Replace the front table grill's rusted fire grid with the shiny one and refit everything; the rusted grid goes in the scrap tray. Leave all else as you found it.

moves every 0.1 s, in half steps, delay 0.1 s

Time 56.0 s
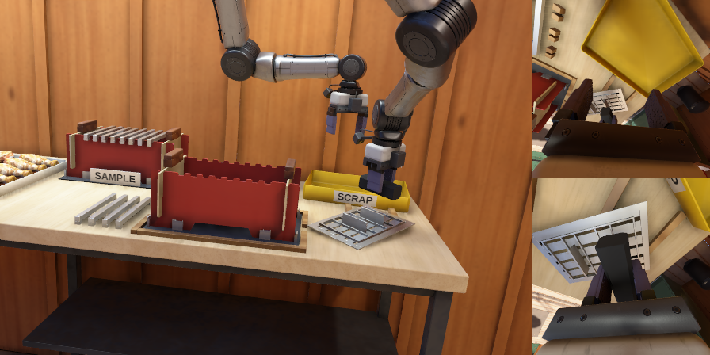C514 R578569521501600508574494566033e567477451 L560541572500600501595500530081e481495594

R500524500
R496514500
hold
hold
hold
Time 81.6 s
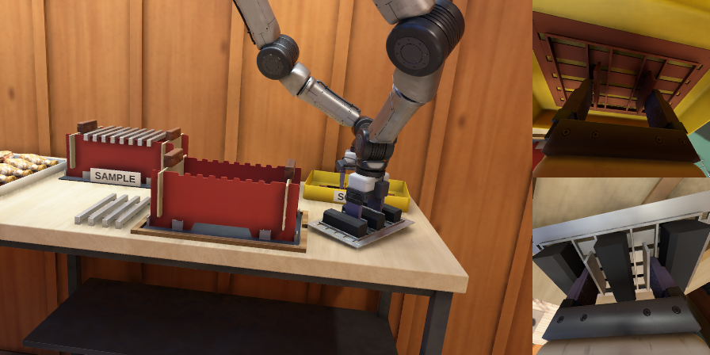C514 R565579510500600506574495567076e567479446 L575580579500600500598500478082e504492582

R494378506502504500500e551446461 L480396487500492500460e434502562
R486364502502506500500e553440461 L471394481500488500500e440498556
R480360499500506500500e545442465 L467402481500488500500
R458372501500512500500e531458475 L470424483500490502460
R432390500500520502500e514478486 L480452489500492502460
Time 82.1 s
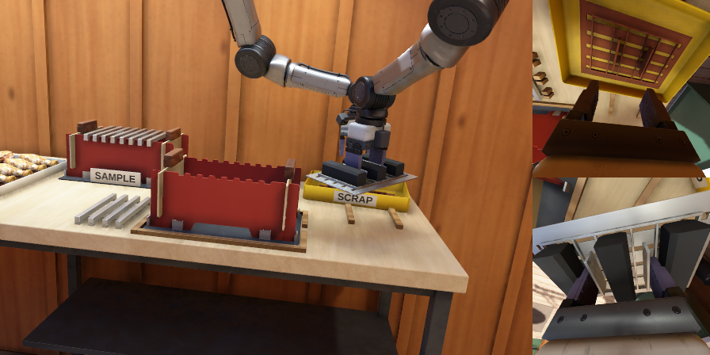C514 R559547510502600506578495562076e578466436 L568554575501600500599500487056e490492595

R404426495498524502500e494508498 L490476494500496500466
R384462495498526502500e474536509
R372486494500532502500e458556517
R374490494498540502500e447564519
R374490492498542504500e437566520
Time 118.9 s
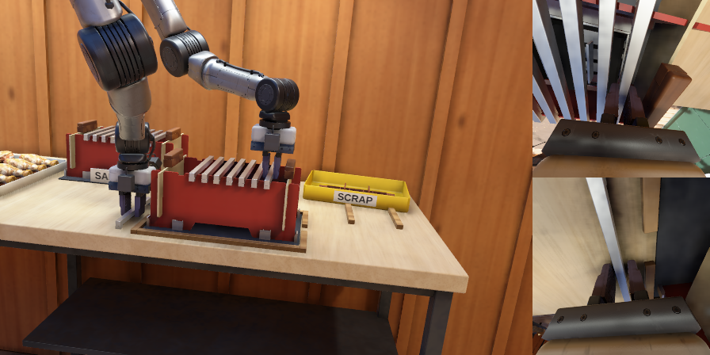C514 R427589504500600500599500489021e440496438 L506558499500600500599500489013e447494552

hold
R500502500
hold
hold
hold
R500474500 L498478500
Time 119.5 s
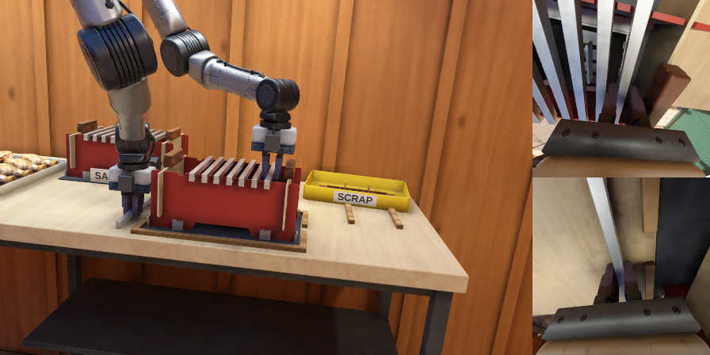C514 R427589504500600500599500489011e440496438 L507559499500600501599500488015e447494552

R502444500 L500454506500500500540
R512408500e543472471 L503432528498500500540e501502546
R522384501e555464470 L504424556500500500540e502500566
R534372505e559458470 L508430584500500500540e498500578
R542376501e557456476 L507444596500500500540e492498580
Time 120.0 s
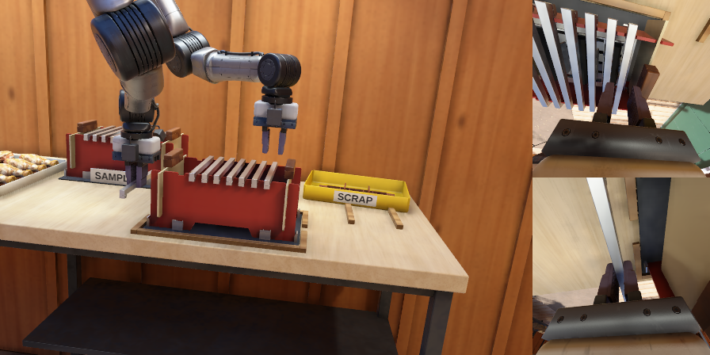C514 R431564504500600500599500489011e451489431 L507542510500600500599500488033e447494565

R562392500e557452482 L505458590500498500540e492494572
R582414502e554450486 L504466574500498500540
R602452501e548454491 L503478550500500502540
R608484501e538462497 L501486532500500502534
R582512500e520480503 L502494514
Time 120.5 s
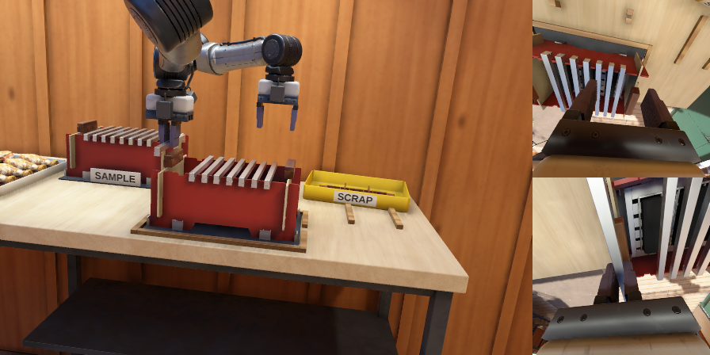C514 R453546504500600499599500489011e464477427 L508534527500600500599500489078e445493578

R546526501
R516526502
R504518500
R500508500
R500502500
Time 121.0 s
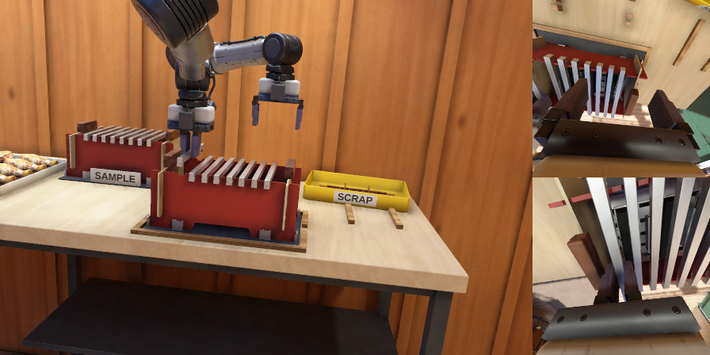C514 R459551505500600500599500489011e464477428 L508534527500600500599500489094e445493579

hold
hold
R500516500
R500532500
R500532502
R500524502502498500510
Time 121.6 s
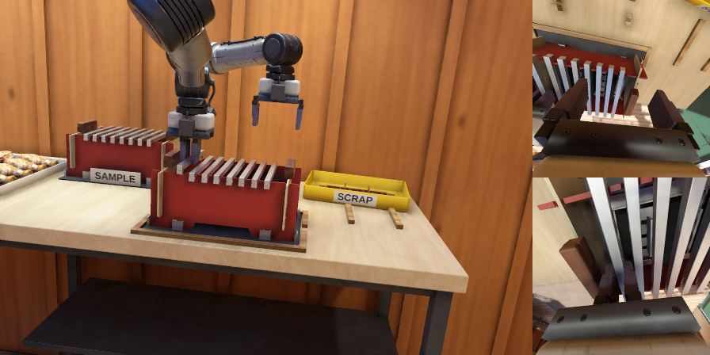C514 R460557505500600499599500488011e462479430 L508534527500600500599500489094e445493579

R500514500502498500505
R500506498500500500500
hold
hold
hold
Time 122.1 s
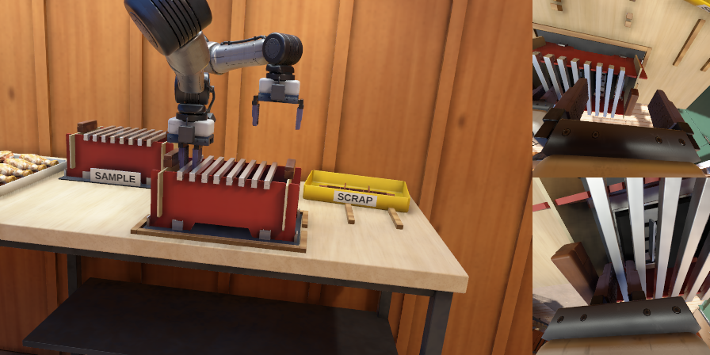C514 R460559505500600500599500489016e461480430 L508534527500600500599500489094e445493579

hold
hold
R500478500
R500452498500500500540
R501424482500500500540
R499410464500500500540e527456451
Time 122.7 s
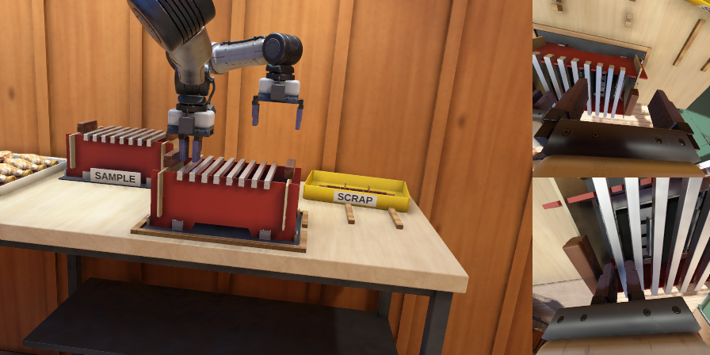C514 R459549504500600500599500489020e464477426 L508534528500600500599500489094e445493579

R499420452500500500540
R499438450498500500540
R497460462498500502540
R499476476500500502540
R500490490500500500538
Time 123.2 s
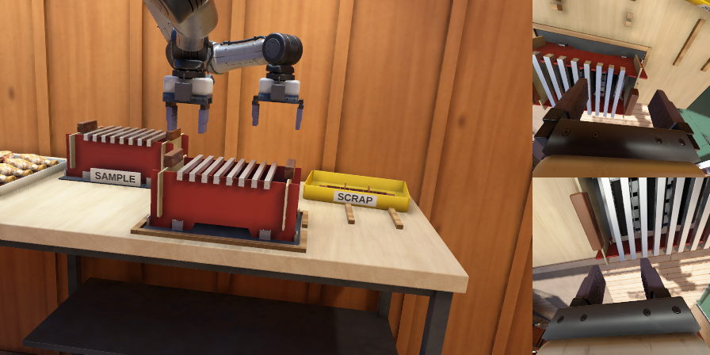C514 R459534493500600500599500489065e467468414 L508534527500600500599500489094e445493579

hold
hold
R500500500
hold
hold
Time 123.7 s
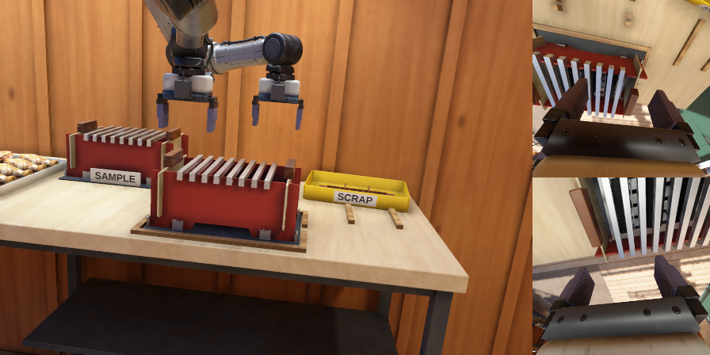C514 R459534493500600500599500489094e467468414 L508534527500600500599500489094e445493579

hold
hold
hold
hold
hold
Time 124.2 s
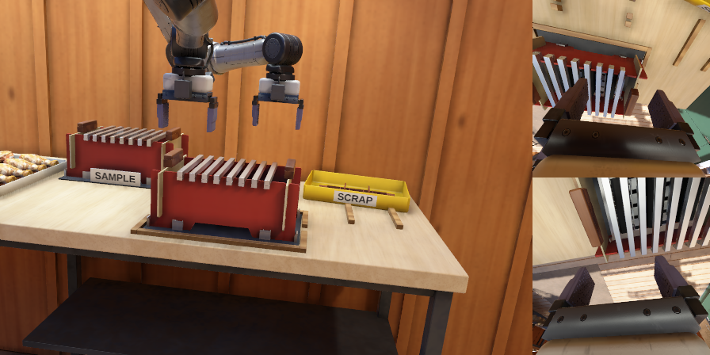C514 R459534493500600500599500489094e467468414 L508534527500600500599500489094e445493579

hold
hold
hold
hold
hold
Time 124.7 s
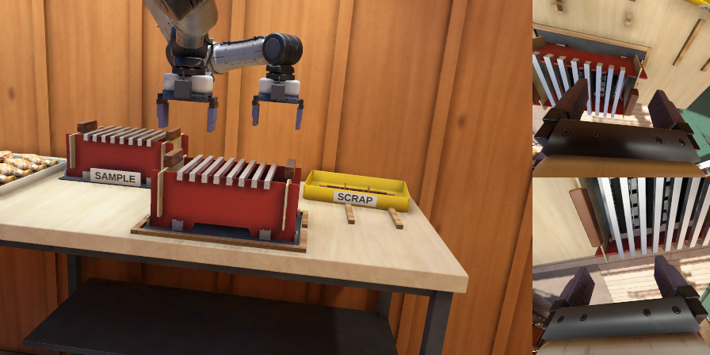C514 R459534493500600500599500489094e467468414 L508534527500600500599500489094e445493579

done
